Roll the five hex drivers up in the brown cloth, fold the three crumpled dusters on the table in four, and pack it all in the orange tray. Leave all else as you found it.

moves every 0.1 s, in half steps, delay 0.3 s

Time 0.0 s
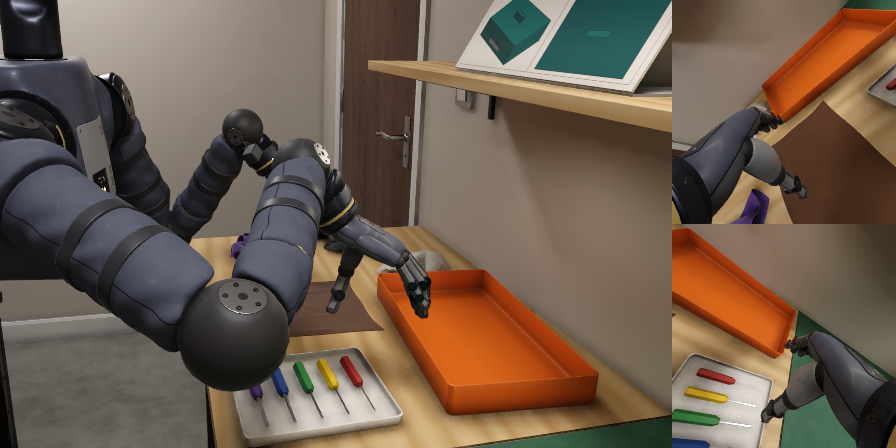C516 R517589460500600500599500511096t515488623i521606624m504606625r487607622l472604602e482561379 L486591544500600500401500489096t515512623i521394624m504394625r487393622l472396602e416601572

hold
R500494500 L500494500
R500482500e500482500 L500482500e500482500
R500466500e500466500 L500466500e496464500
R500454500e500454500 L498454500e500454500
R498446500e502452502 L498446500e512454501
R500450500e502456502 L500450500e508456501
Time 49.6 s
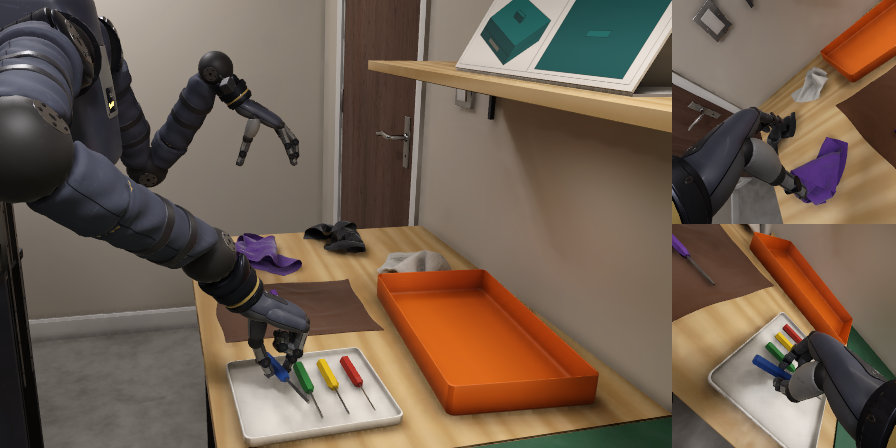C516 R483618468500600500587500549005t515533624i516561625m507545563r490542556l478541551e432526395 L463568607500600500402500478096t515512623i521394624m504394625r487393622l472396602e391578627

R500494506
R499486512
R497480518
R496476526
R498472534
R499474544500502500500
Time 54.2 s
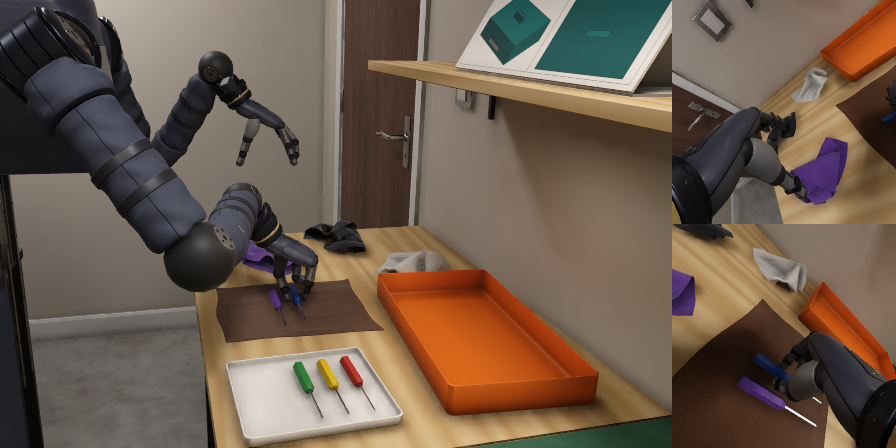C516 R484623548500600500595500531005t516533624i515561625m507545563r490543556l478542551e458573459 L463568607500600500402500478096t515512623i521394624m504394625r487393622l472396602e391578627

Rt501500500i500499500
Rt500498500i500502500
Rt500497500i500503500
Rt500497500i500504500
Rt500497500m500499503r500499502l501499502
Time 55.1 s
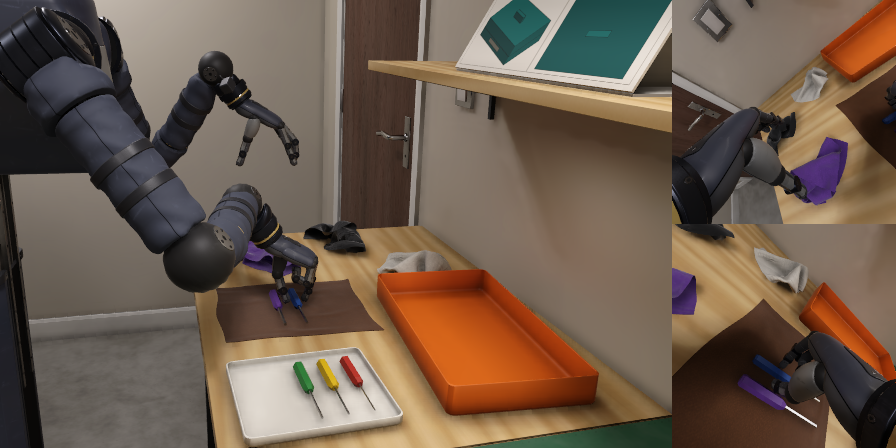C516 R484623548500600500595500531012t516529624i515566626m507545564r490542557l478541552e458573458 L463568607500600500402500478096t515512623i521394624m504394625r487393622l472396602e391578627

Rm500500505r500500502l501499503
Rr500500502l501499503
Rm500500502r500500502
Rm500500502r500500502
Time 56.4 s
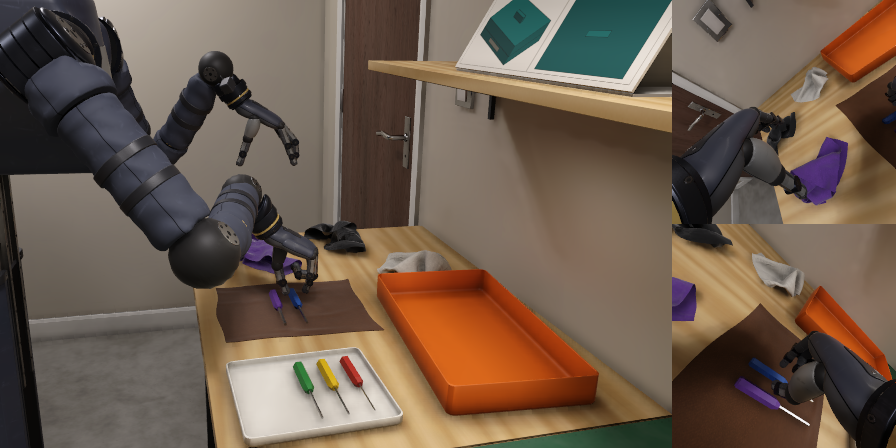C516 R484617548500600500595500531012t515528624i515566626m507543574r490540566l479539560e460571458 L463568607500600500402500478096t515512623i521394624m504394625r487393622l472396602e391578627

R500482500
hold
hold
hold
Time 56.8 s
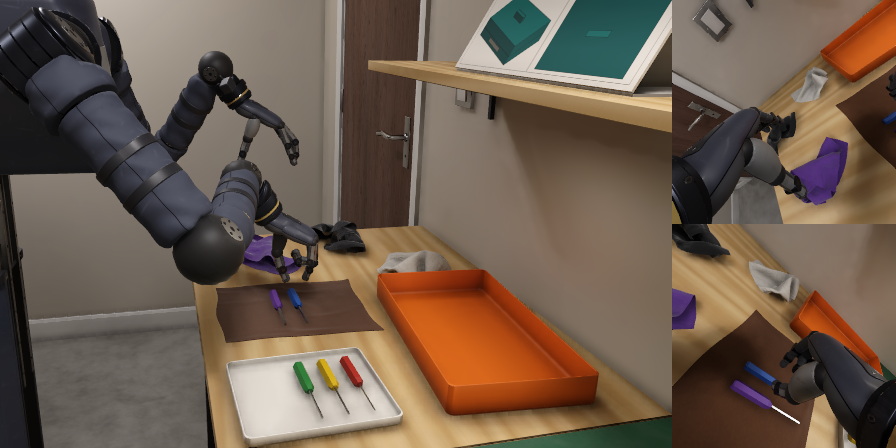C516 R484611548500600500595500531012t515528624i515566626m507543574r490540566l479539560e461570459 L463568607500600500402500478096t515512623i521394624m504394625r487393622l472396602e391578627

R500500494
R501500488
R501500480
R502498470
R505498456e499488458
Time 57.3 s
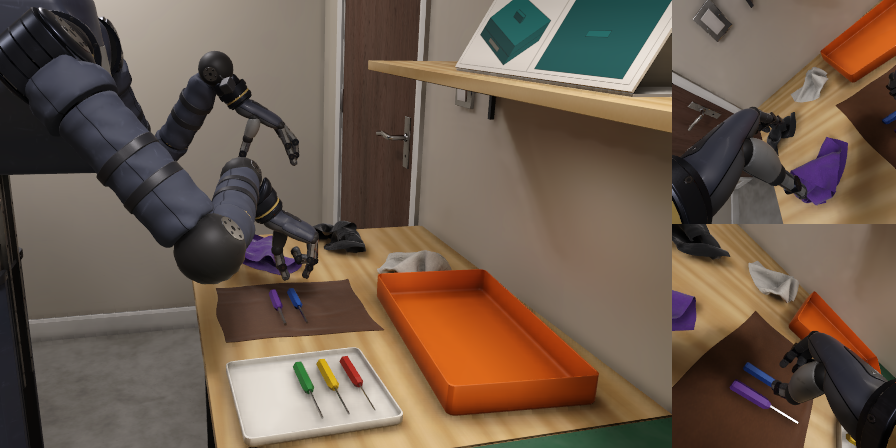C516 R484611547500600500595500531012t515528624i515566626m507543574r490540566l479539560e461569457 L463568607500600500402500478096t515512623i521394624m504394625r487393622l472396602e391578627

R506498448e498484448
R506498440e492482441
R507498434500502500500e486480437
R507498432e484476435
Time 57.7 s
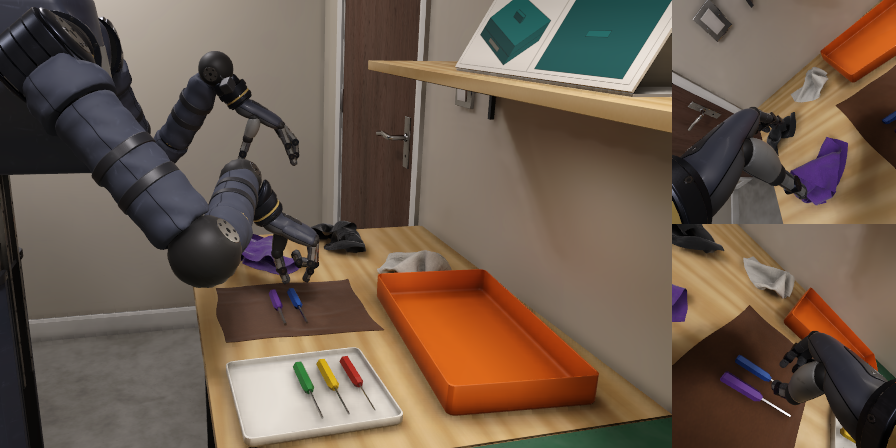C516 R485611540500600500595500531012t515528624i515566626m507543574r490540566l479539560e461567449 L463568607500600500402500478096t515512623i521394624m504394625r487393622l472396602e391578627

R507498432e484474435
R507498432e482472437
R507498434e480468438
R507498434
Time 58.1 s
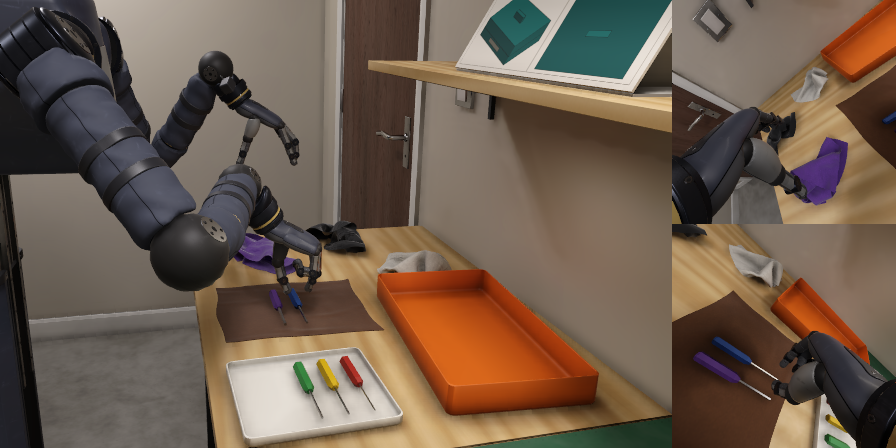C516 R486610526500600500595500530012t515528624i515566626m507543574r490540566l479539560e458562435 L463568607500600500402500478096t515512623i521394624m504394625r487393622l472396602e391578627

R507498432
R505498432500502500500
R507498432
R507498434
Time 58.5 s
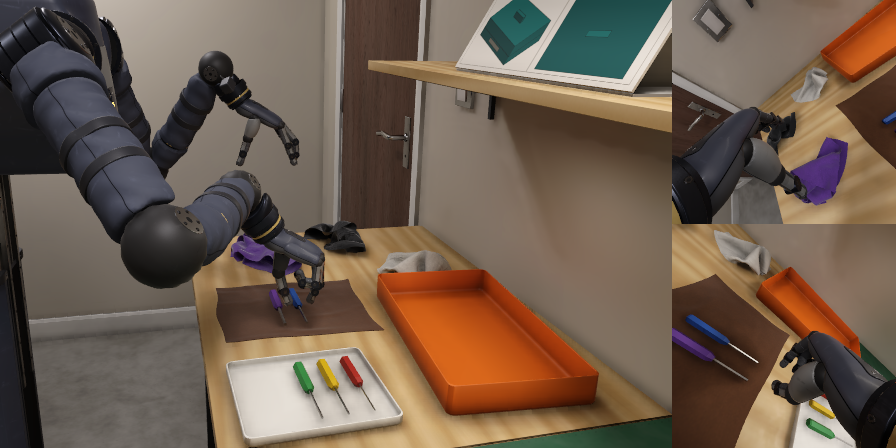C516 R488610511500600500595500530012t515528624i515566626m507543574r490540566l479539560e453555422 L463568607500600500402500478096t515512623i521394624m504394625r487393622l472396602e391578627

R507498434
R507498432
R507498432
R507498432
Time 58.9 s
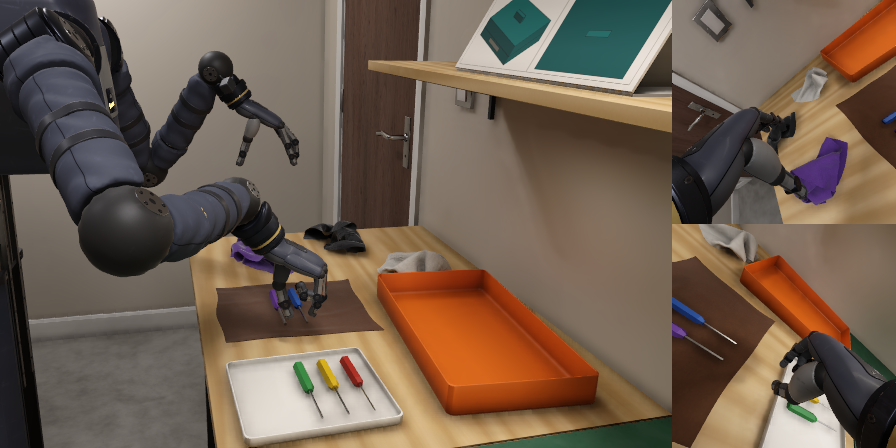C516 R490610497500600500596500529012t515528624i515566626m507543574r490540566l479539560e447546410 L463568607500600500402500478096t515512623i521394624m504394625r487393622l472396602e391578627

R507498434500502500500
R506502438
R506508444
R505522460
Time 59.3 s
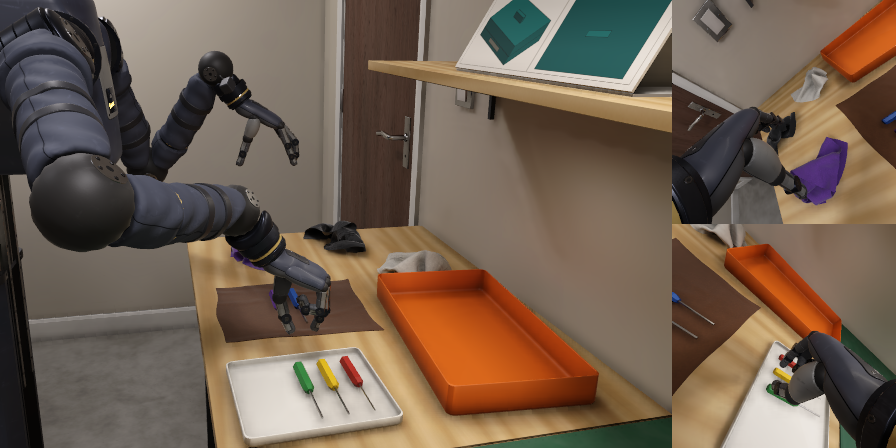C516 R491609483500600500596500529012t515528624i515566626m507543574r490540566l479539560e440536401 L463568607500600500402500478096t515512623i521394624m504394625r487393622l472396602e391578627

R504534478
R501538492
R500536500e508514507
R500524502
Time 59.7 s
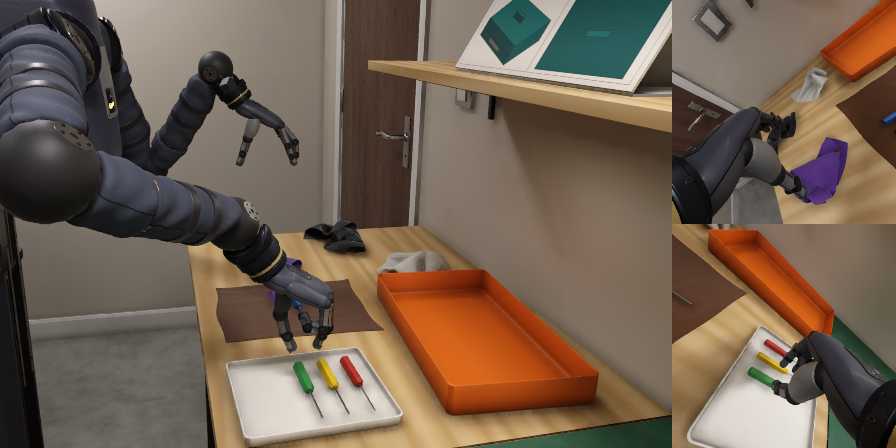C516 R492612472500600500596500528012t515528624i515566626m507543574r490540566l479539560e437532398 L463568607500600500402500478096t515512623i521394624m504394625r487393622l472396602e391578627

R500514500
hold
R500502500
hold
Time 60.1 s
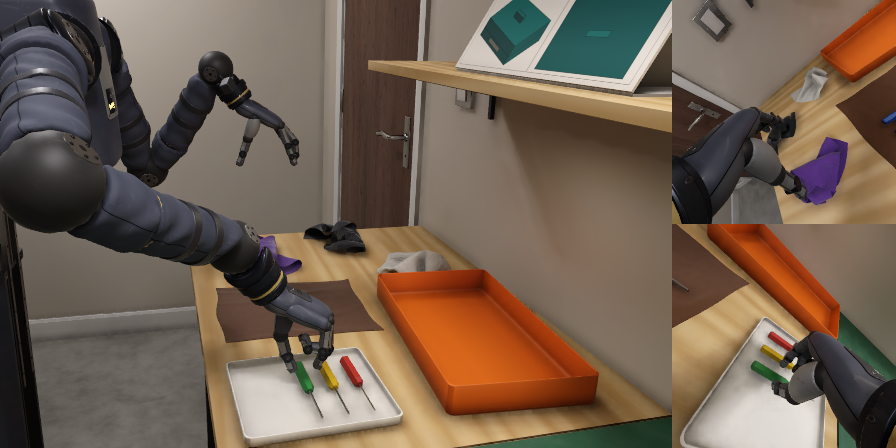C516 R493619472500600500596500529012t515528624i515566626m507543574r490540566l479539560e437534400 L463568607500600500402500478096t515512623i521394624m504394625r487393622l472396602e391578627

hold
R500504500
R500510500
R498516500
R500518500
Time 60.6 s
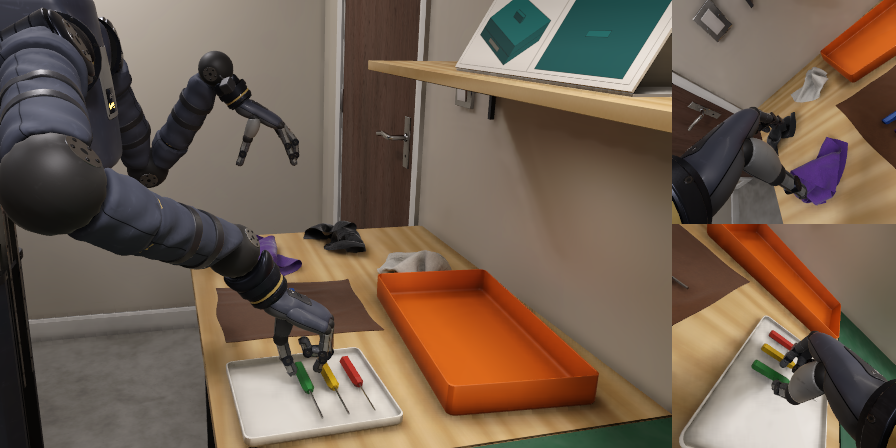C516 R493619472500600500596500528012t515528624i515566626m507543574r490540566l479539560e438534400 L463568607500600500402500478096t515512623i521394624m504394625r487393622l472396602e391578627

R500516500
R500512502
R500506500
hold
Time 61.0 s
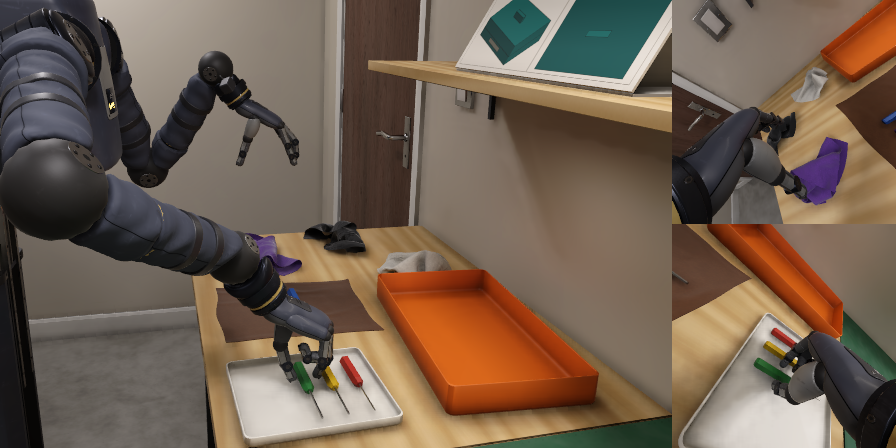C516 R493623472500600500596500528012t515528624i515566626m507543574r490540566l479539560e438536401 L463568607500600500402500478096t515512623i521394624m504394625r487393622l472396602e391578627

hold
Rt500504500i500495500
Rt500505500i500494500
Rt500505500i500494500
Rt500505500i501493500
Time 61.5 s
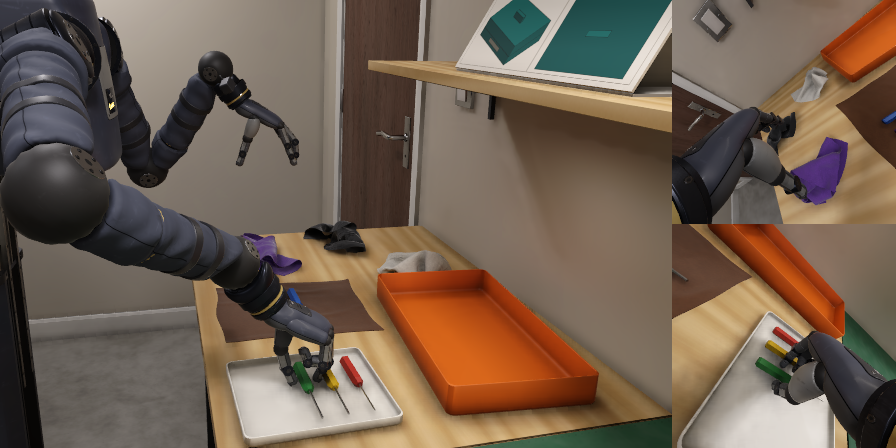C516 R493623472500600500596499529011t515528624i515565626m507543574r490540566l479539560e438537401 L463568607500600500402500478096t515512623i521394624m504394625r487393622l472396602e391578627

Rt500502500i501495499
Rt500506498i501491497m500500499r500500499l500500499
Rt501510496i502488495m500500497r500500497l501500497
Rt501512496i502488496
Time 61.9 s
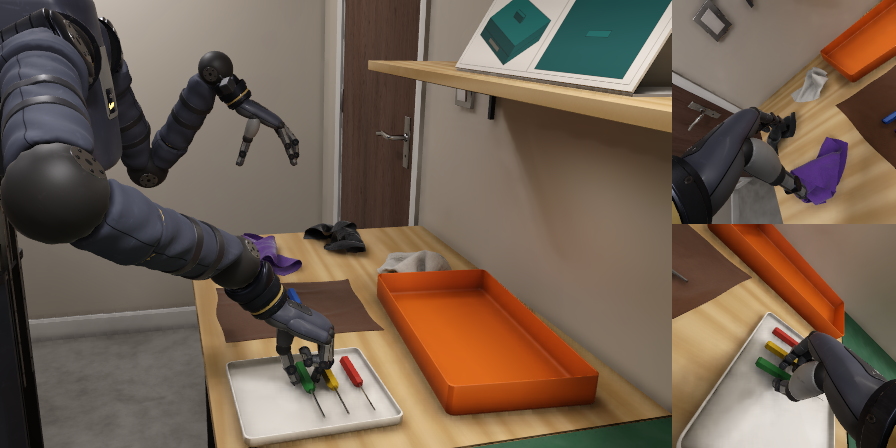C516 R493623472501600500596499529005t515532625i515562627m507543574r490540566l479539560e438537401 L463568607500600500402500478096t515512623i521394624m504394625r487393622l472396602e391578627

Rm500500497r500500497l501501497
Ri501490497m500500497r500500497l501501497
Rm500500497
Rm500500497r500500497l500500498
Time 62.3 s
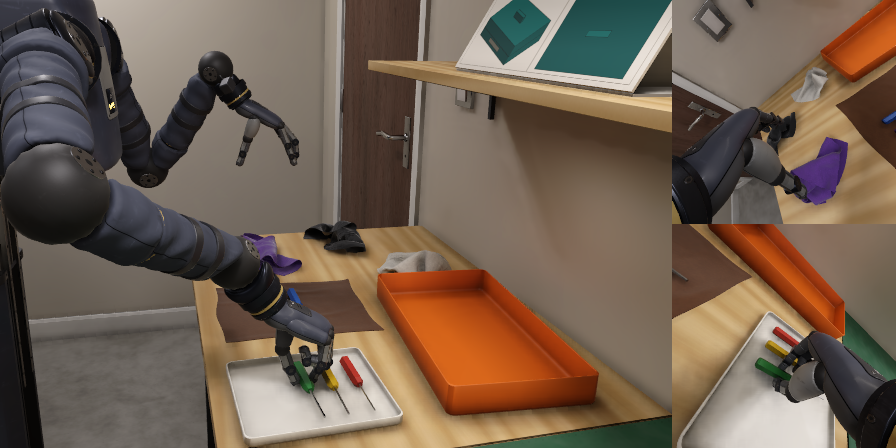C516 R493624472500600500596500529004t515532624i516559625m507544571r490540563l479539557e438537401 L463568607500600500402500478096t515512623i521394624m504394625r487393622l472396602e391578627

hold
Rm500500497r500501497l500500498
hold
Rt502512496m500500497l500501498
R498496498
R498490498m500501498r499501499l500501499
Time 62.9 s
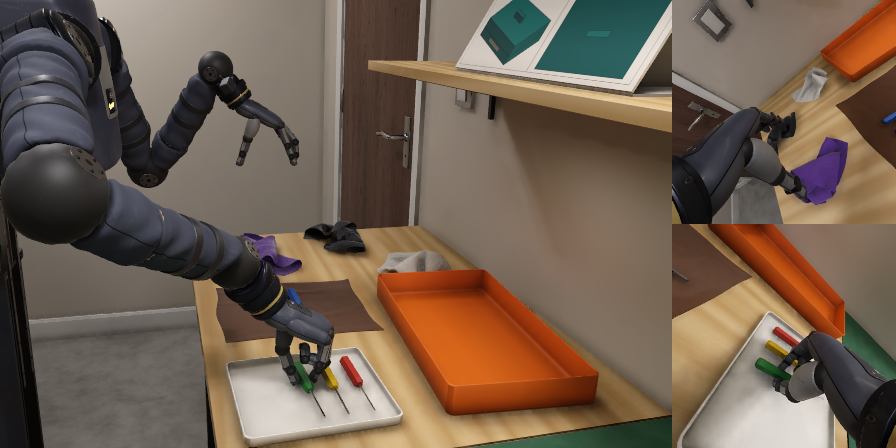C516 R493624472500600500596500529004t515532624i516559625m507544566r490541558l479540553e438537401 L463568607500600500402500478096t515512623i521394624m504394625r487393622l472396602e391578627

R500482500
R502476502
R500478502m500500499r500501499l500501499
R500484500
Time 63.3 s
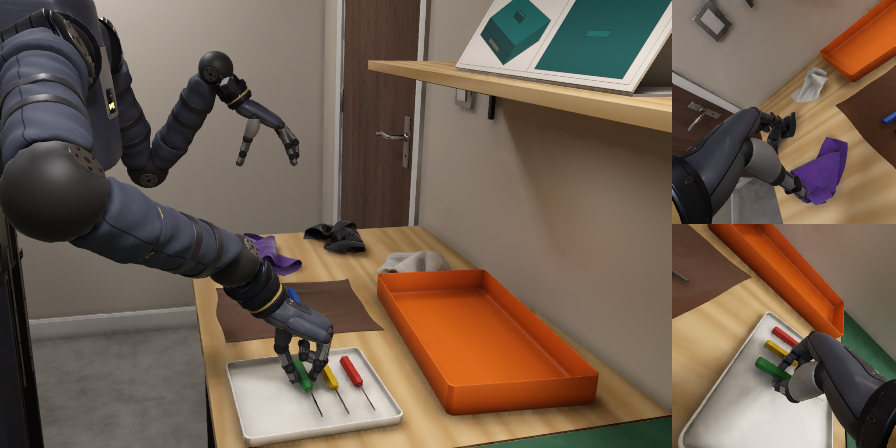C516 R492622472500600500596500528005t515532624i516559625m507545564r490542557l478541551e437536400 L463568607500600500402500478096t515512623i521394624m504394625r487393622l472396602e391578627

R500490498
hold
hold
hold
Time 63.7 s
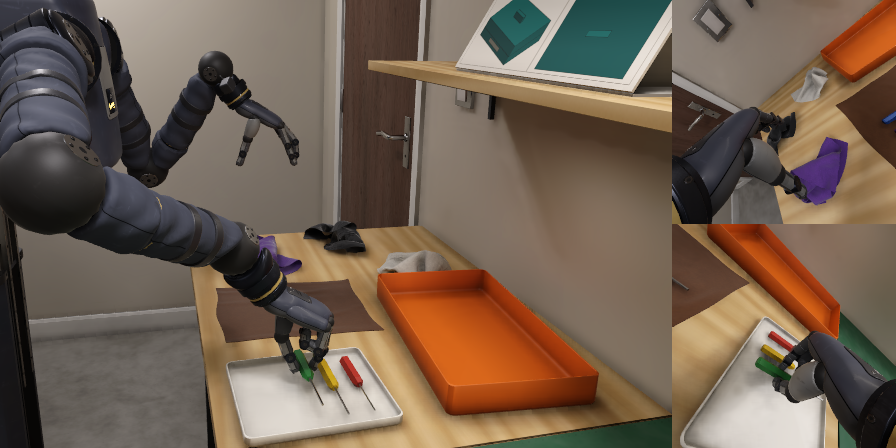C516 R493618472500600500596500528005t516532624i516560625m507545563r490542556l478542551e437534399 L463568607500600500402500478096t515512623i521394624m504394625r487393622l472396602e391578627

R500498504
R497494508
R497486514
R499478520
R498472528
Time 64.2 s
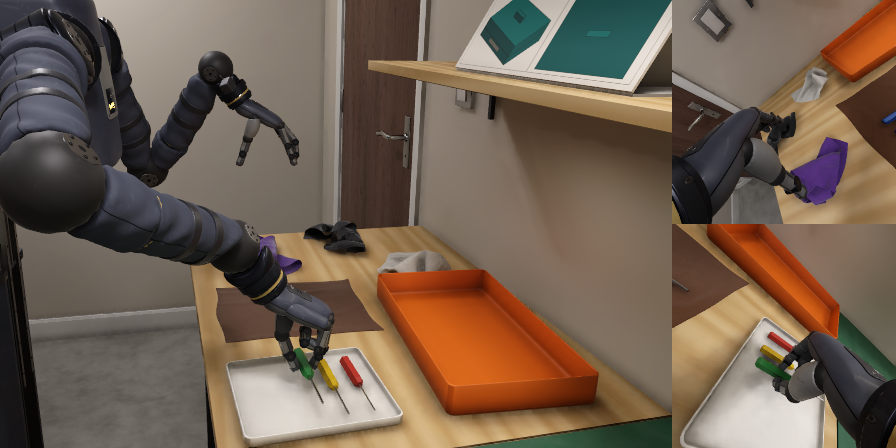C516 R492617473500600500596500528005t516532624i516560625m507545563r490542556l478542551e437534399 L463568607500600500402500478096t515512623i521394624m504394625r487393622l472396602e391578627

R496472536
R493476546
R492482556
R492490562
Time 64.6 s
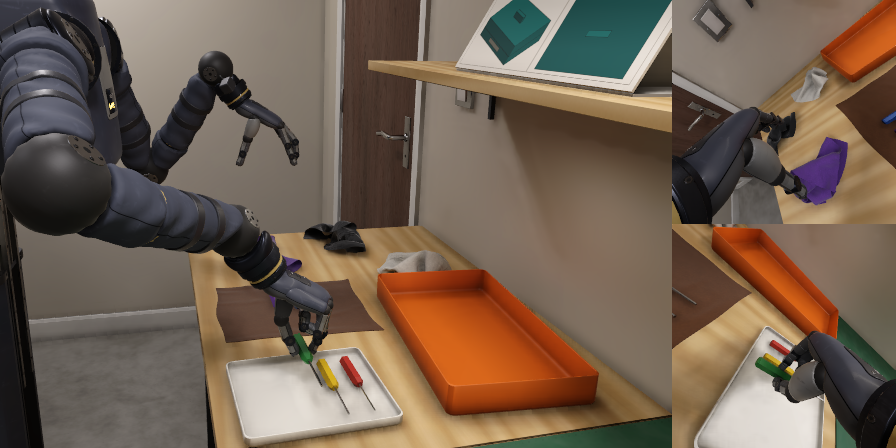C516 R492612478500600500596500528005t516532624i516560625m507545563r490542556l478542551e439535401 L463568607500600500402500478096t515512623i521394624m504394625r487393622l472396602e391578627

R490496563500502500500e533542540
R487498565
R489498565
R487500565
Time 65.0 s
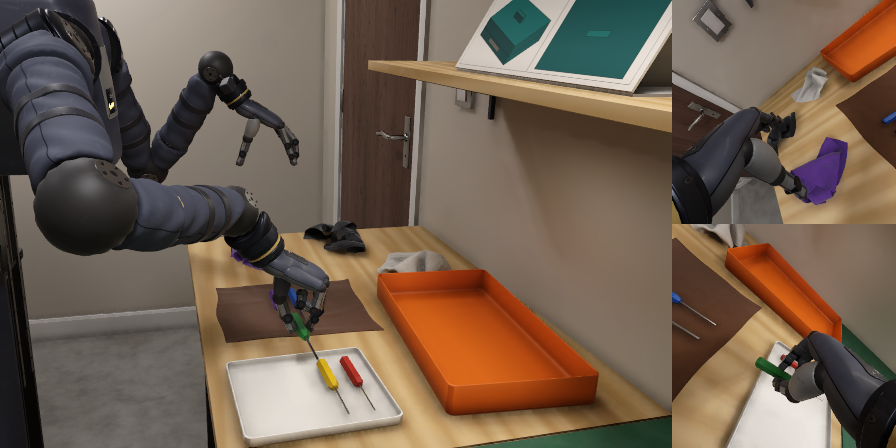C516 R490610491500600500596500528005t516532624i516560625m507545563r490542556l478542551e445543407 L463568607500600500402500478096t515512623i521394624m504394625r487393622l472396602e391578627

R487500565
R487500565500502500500
R490498563
R490498563e526534560
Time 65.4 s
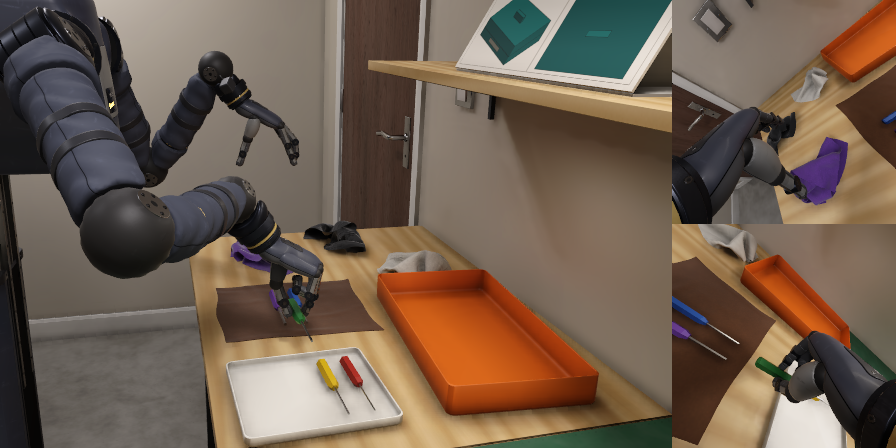C516 R487610505500600500596500528005t516532624i516560625m507545563r490542556l478542551e450553418 L463568607500600500402500478096t515512623i521394624m504394625r487393622l472396602e391578627

R489498565e526532562
R489498565500502500500e521532566
R488500563e518530565
R488498563
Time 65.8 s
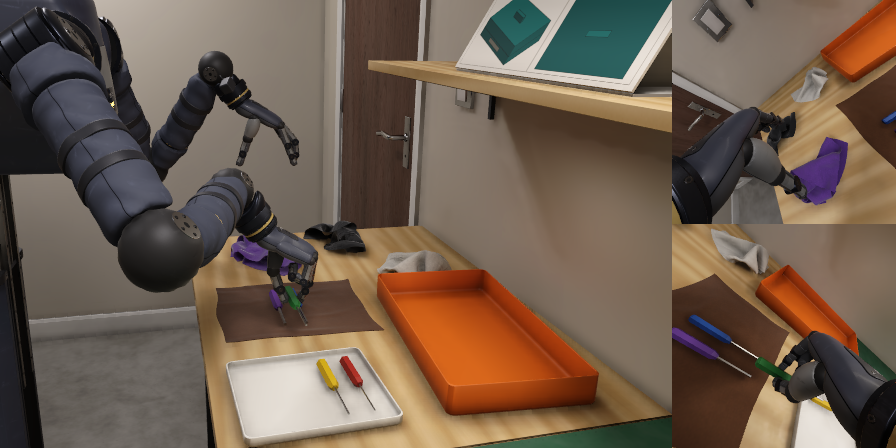C516 R484609519500600500596500527005t516532624i516560625m507545563r490542556l478542551e455561430 L463568607500600500402500478096t515512623i521394624m504394625r487393622l472396602e391578627

R488498563
R489498565
R489500565500502500500
R490502559
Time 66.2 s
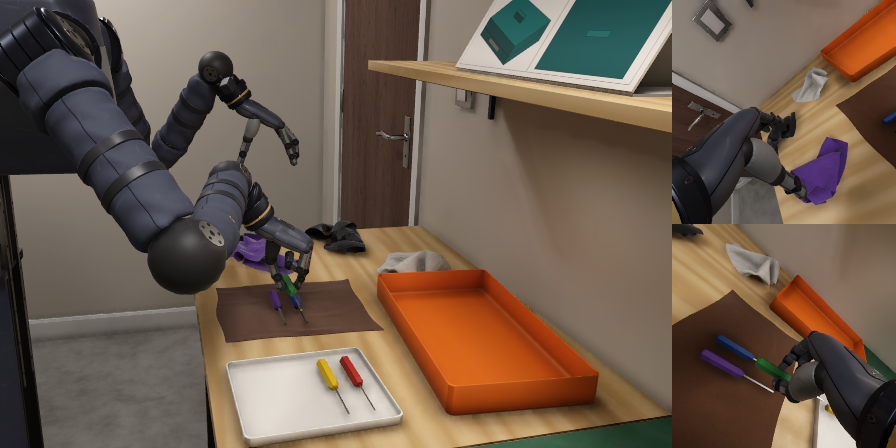C516 R482609532500600500597500526005t516532624i516560625m507545563r490542556l478542551e458567445 L463568607500600500402500478096t515512623i521394624m504394625r487393622l472396602e391578627

R490508551e506510555
R494522536
R497532520
R498534506
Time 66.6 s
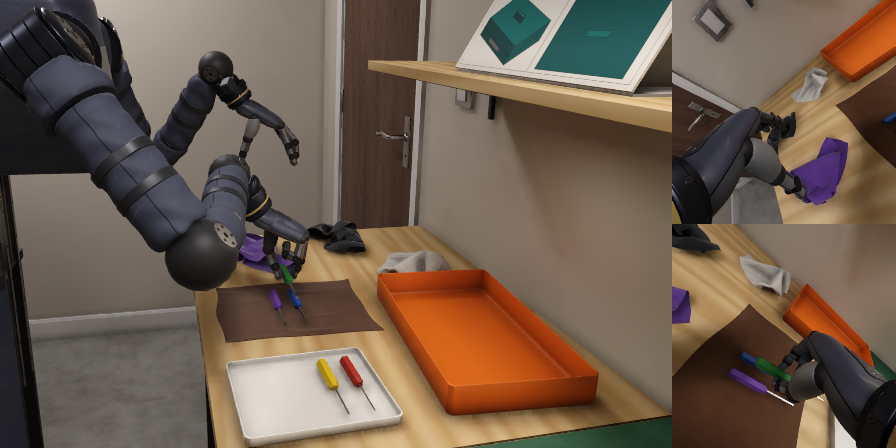C516 R479610545500600500597500525005t516532624i516560625m507545563r490542556l478542550e460571458 L463568607500600500402500478096t515512623i521394624m504394625r487393622l472396602e391578627

R498530502
R500522500
R500514500
hold
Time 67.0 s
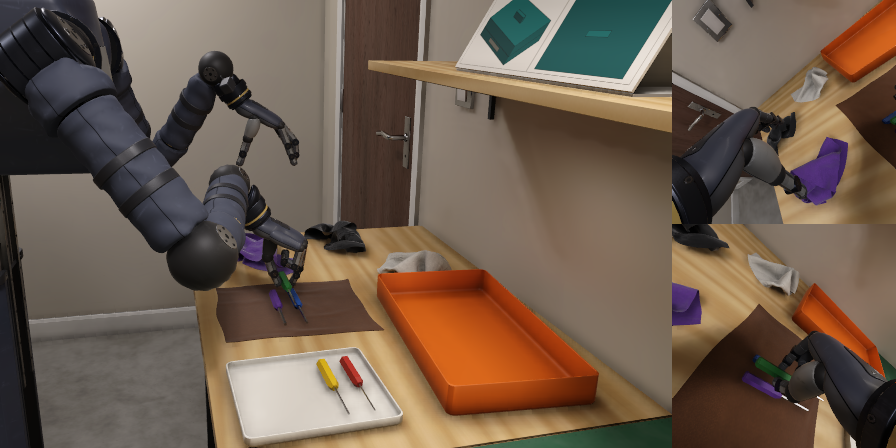C516 R479617548500600500597500525005t516532624i516560625m507545563r490542556l478542550e458573460 L463568607500600500402500478096t515512623i521394624m504394625r487393622l472396602e391578627

hold
hold
R498502500
R498506500
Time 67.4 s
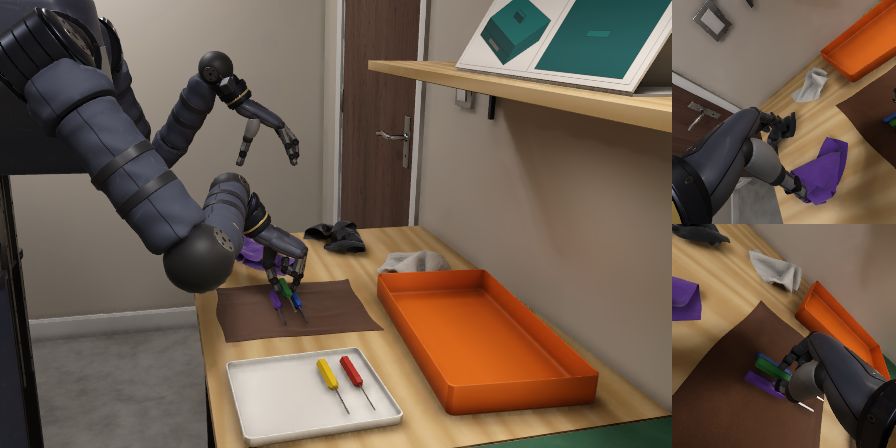C516 R479618548500600500597500525005t516532624i516560625m507545563r490542556l478542550e457574460 L463568607500600500402500478096t515512623i521394624m504394625r487393622l472396602e391578627

R500508500500502500500
R500506500
hold
hold
hold
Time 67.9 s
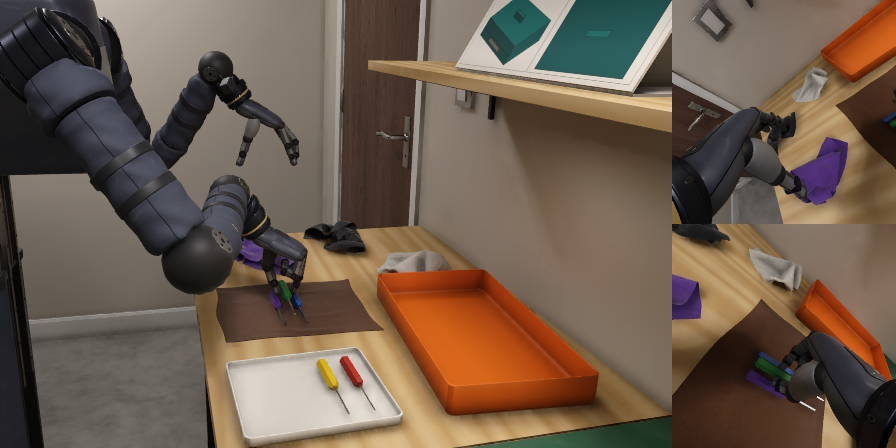C516 R479620548500600500597500524005t516532624i516560625m507545563r490542556l478542550e457574460 L463568607500600500402500478096t515512623i521394624m504394625r487393622l472396602e391578627

Rt500506499i501495499
Rt500501500i500499500
Rt500498500i500501500
Rt500497500i499503500
Rt500496500i499504500
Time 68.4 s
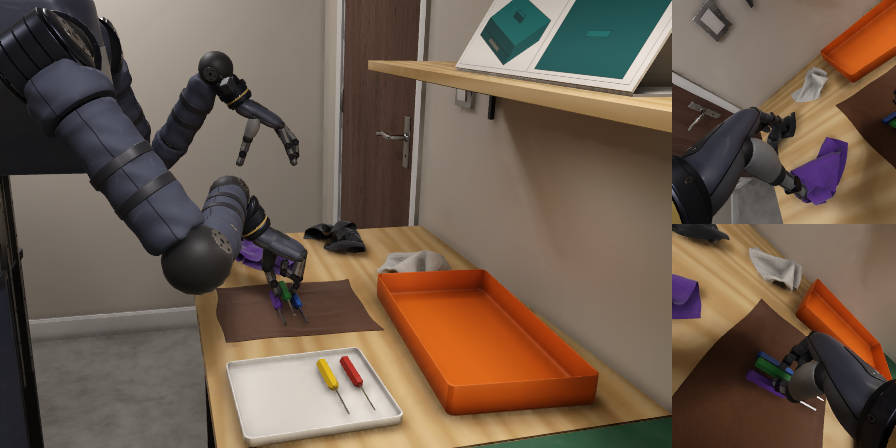C516 R479620548500600500597500524006t515532624i516560626m507545563r490542556l478542550e457574460 L463568607500600500402500478096t515512623i521394624m504394625r487393622l472396602e391578627

Rt500498500i500505500m500500502r500499502l500499501
Rm500497504r500497503l501498505
Rm500499507r500498506l500499504
Rm500500504r500499504l501498504
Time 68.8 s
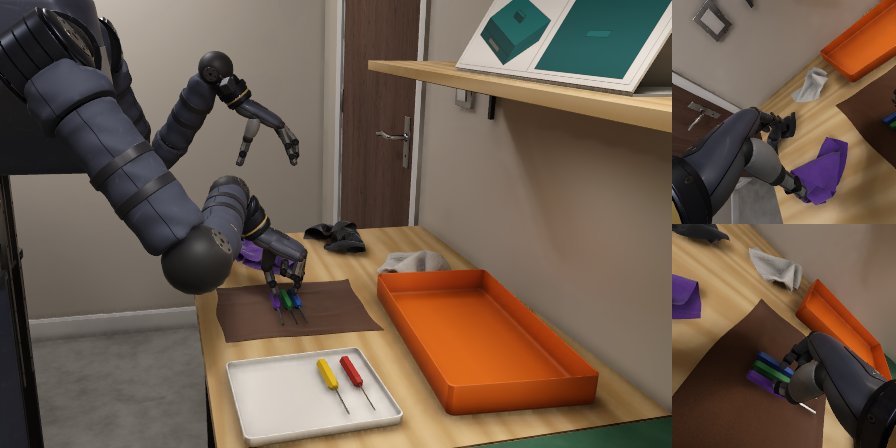C516 R479620548500600500597500524011t515528624i515564626m507545563r490542556l478542551e457574460 L463568607500600500402500478096t515512623i521394624m504394625r487393622l472396602e391578627

Rm499500503r500500503l501499504
Rm499500502r500500502l501499504
Rr500500502
Rm500500502r500500502
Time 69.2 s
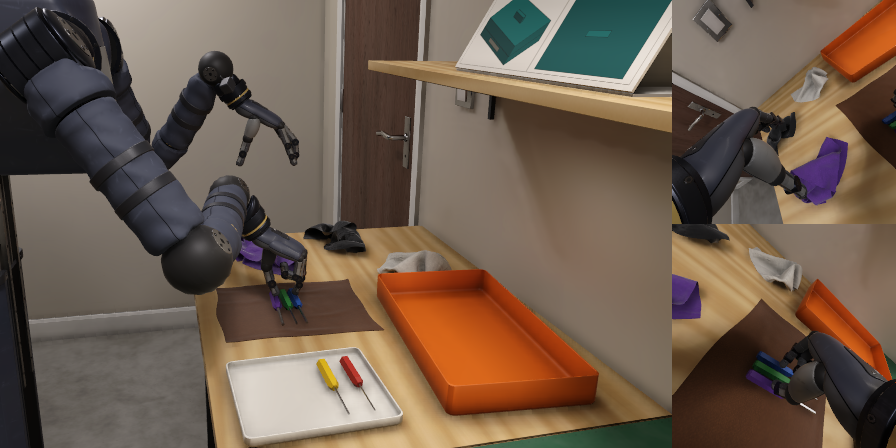C516 R479620548500600500597500524011t515528624i515566626m507543569r490540562l479539556e457574460 L463568607500600500402500478096t515512623i521394624m504394625r487393622l472396602e391578627

Rm500500502r500500502l500500501
Rm500500502r500500502
Rm500500502
Rm500501502
R500496500
R500486500
R500474500
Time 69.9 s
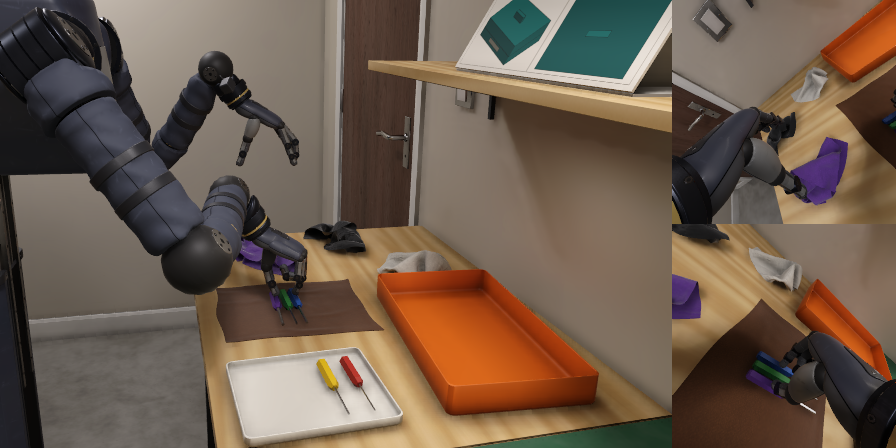C516 R479620548500600500597500524011t515528624i516566626m506543573r490540566l479539559e457574460 L463568607500600500402500478096t515512623i521394624m504394625r487393622l472396602e391578627

R500468500e512490501
R500470500e514488503
R500474500
R500480500
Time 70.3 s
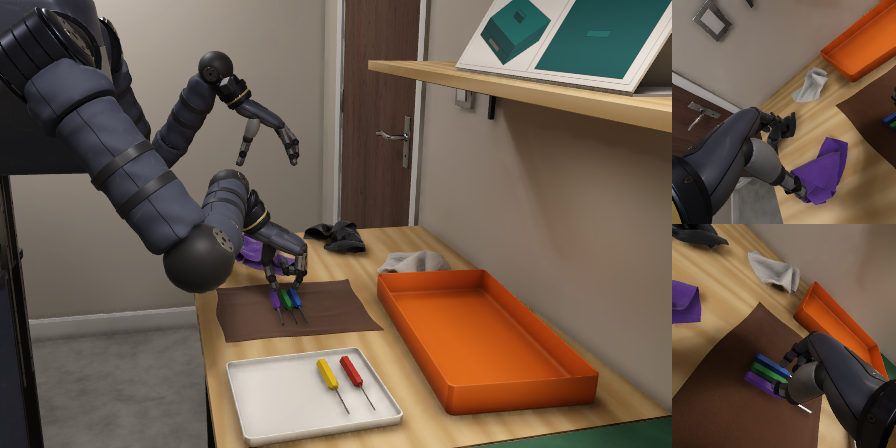C516 R479615548500600500597500524011t515528624i516566626m506544574r490540566l479539559e458573460 L463568607500600500402500478096t515512623i521394624m504394625r487393622l472396602e391578627

R500490500
hold
hold
R502500494
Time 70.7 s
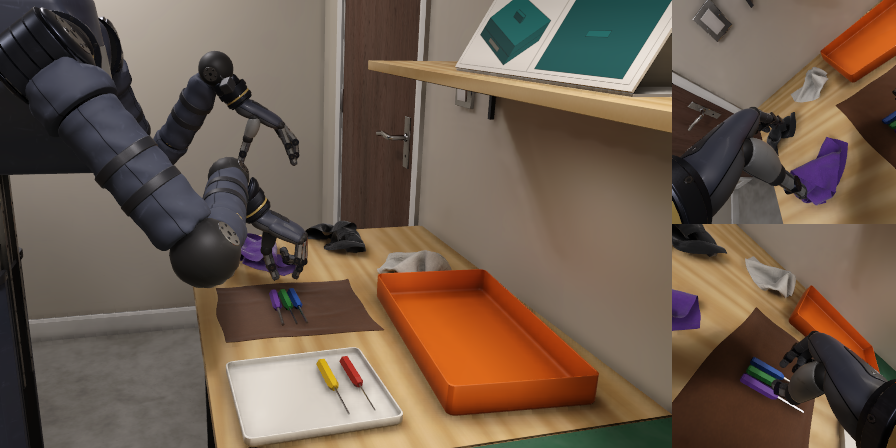C516 R479611548500600500597500524011t515528624i516566626m506544574r490540566l479539559e459572461 L463568607500600500402500478096t515512623i521394624m504394625r487393622l472396602e391578627

R503500488
R505500480
R508500470
R511498459
R513498451500498500500
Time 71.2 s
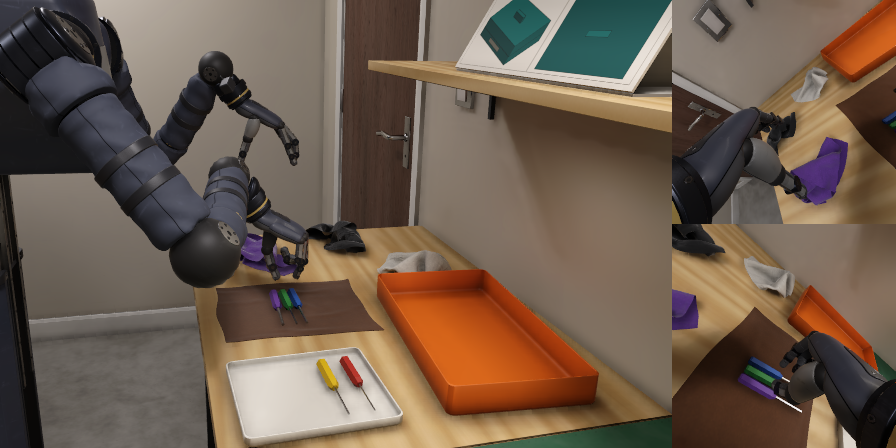C516 R479611546500600500597500524011t515528624i516566626m506544574r490540566l479539559e459571459 L463568607500600500402500478096t515512623i521394624m504394625r487393622l472396602e391578627

R518498443
R520498437e496474436
R519496435e497470434
R519496435500498500500
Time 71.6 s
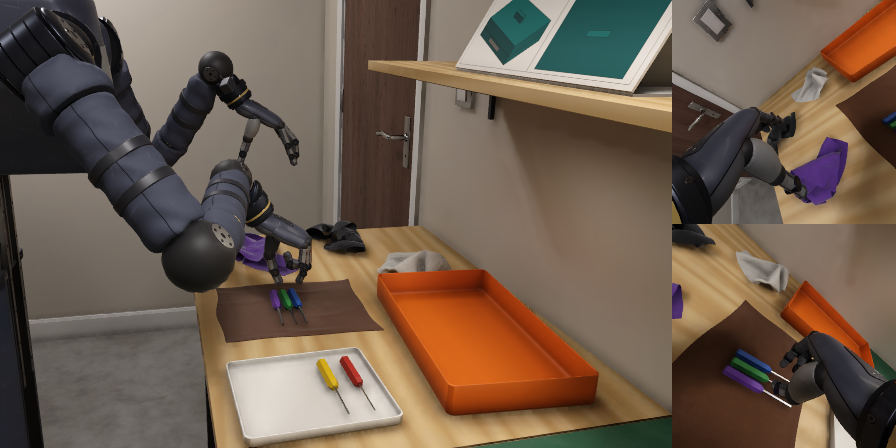C516 R482611537500600500597500525011t515528624i516566626m506544574r490540566l479539559e458569448 L463568607500600500402500478096t515512623i521394624m504394625r487393622l472396602e391578627

R519498435
R519498435
R519498435
R518498437500498500500
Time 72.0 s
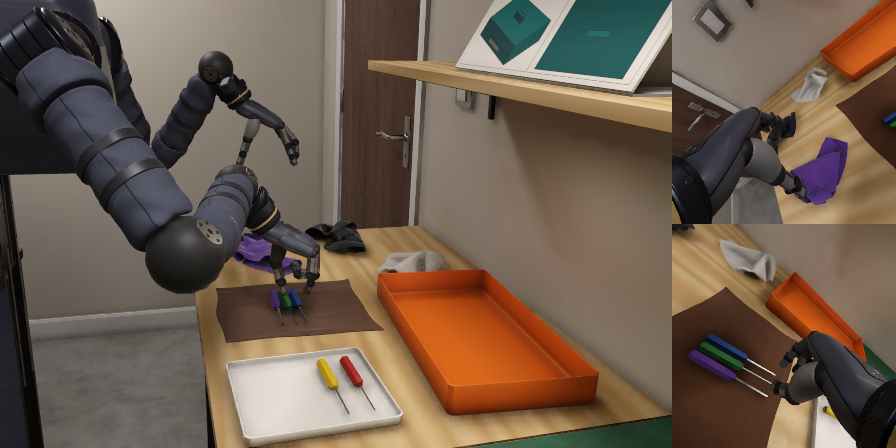C516 R486610523500600500597500526011t515528624i516566626m506544574r490540566l479539559e457563434 L463568607500600500402500478096t515512623i521394624m504394625r487393622l472396602e391578627

R520498437e484458445
R519498435e484454447
R519498435
R519498435500498500500
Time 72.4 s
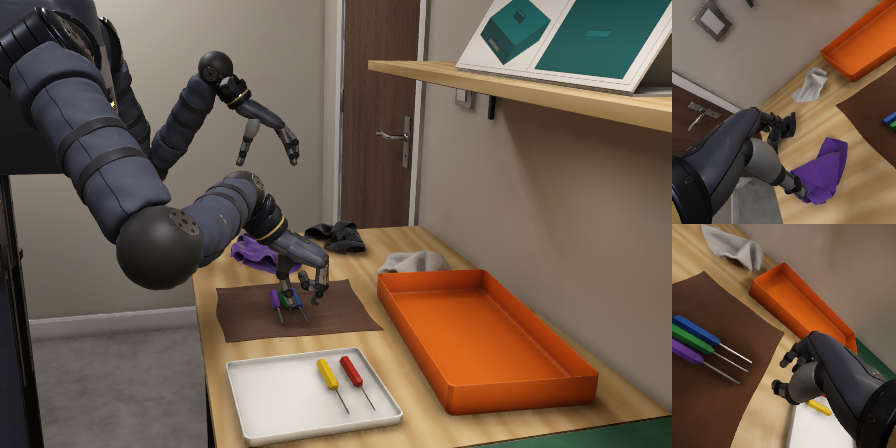C516 R491610510500600500596500526011t515528624i516566626m506544574r490540566l479539559e453555421 L463568607500600500402500478096t515512623i521394624m504394625r487393622l472396602e391578627

R519498435
R519498435
R518498437500498500500
R520498437
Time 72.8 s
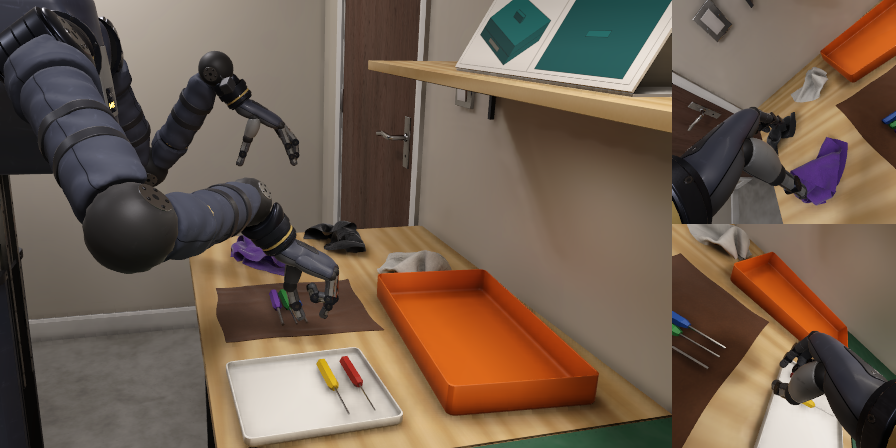C516 R495609496500600500596500527011t515528624i516566626m506544574r490540566l479539559e448546411 L463568607500600500402500478096t515512623i521394624m504394625r487393622l472396602e391578627

R518502439
R516508447
R511522463
R506534478
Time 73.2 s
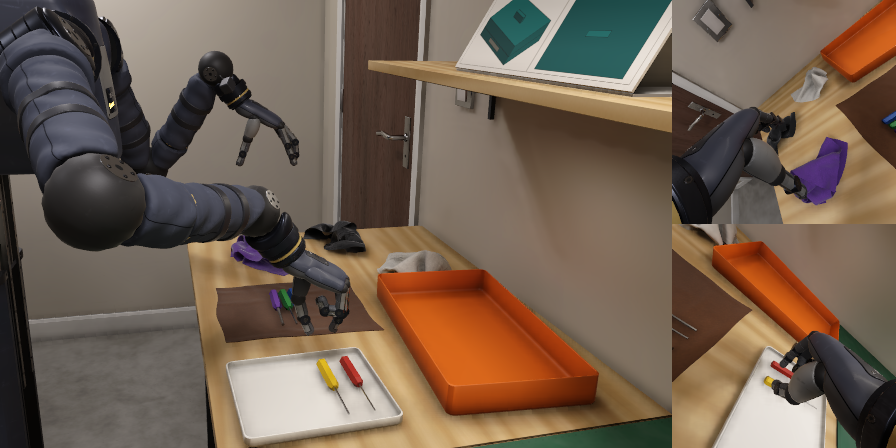C516 R499609482500600500596500528011t515528624i516566626m506544574r490540566l479539559e443537403 L463568607500600500402500478096t515512623i521394624m504394625r487393622l472396602e391578627

R503540492
R502534500
R500524502
R500514500
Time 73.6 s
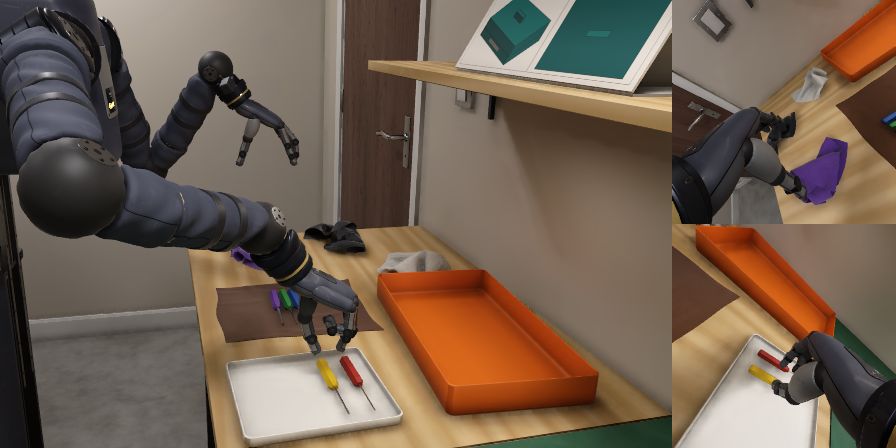C516 R501615475500600500596500528011t515528624i516566626m506544574r490540566l479539559e441537402 L463568607500600500402500478096t515512623i521394624m504394625r487393622l472396602e391578627

R500506500
hold
hold
R500506500
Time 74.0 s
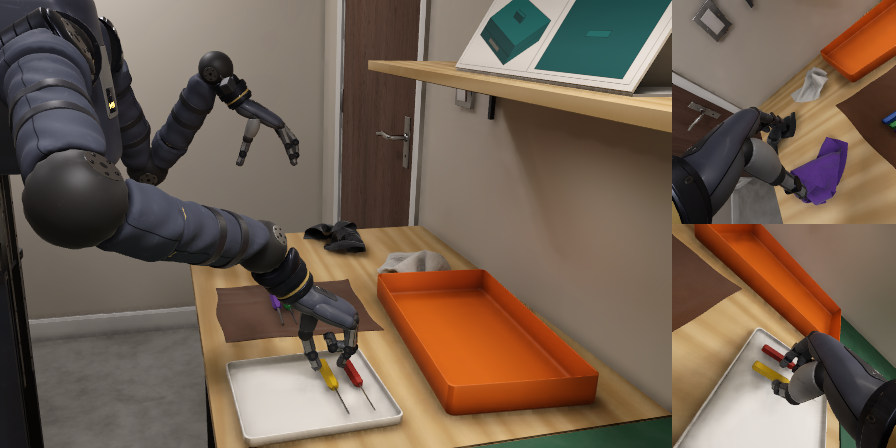C516 R502619475500600500596500528011t515528624i516566626m506544574r490540566l479539559e441539403 L463568607500600500402500478096t515512623i521394624m504394625r487393622l472396602e391578627

R498510500
R498514500
R500516500
R500516500
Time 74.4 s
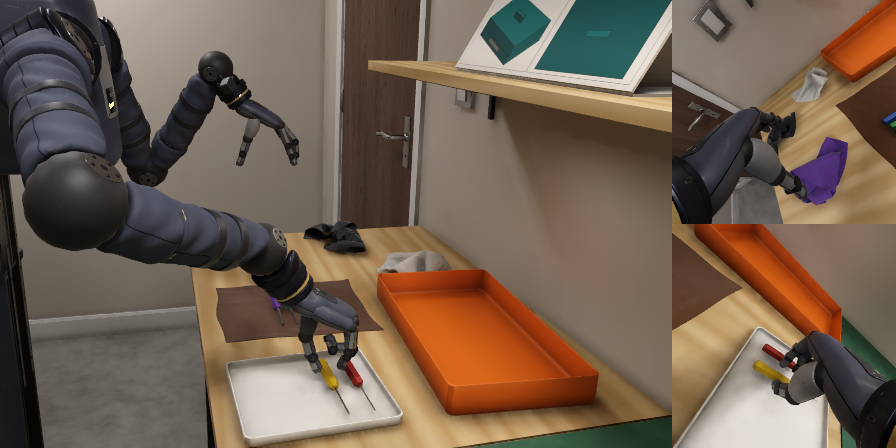C516 R501620475500600500596500528011t515528624i516566626m506544574r490540566l479539559e441540404 L463568607500600500402500478096t515512623i521394624m504394625r487393622l472396602e391578627

R500514500
hold
hold
Ri499500500
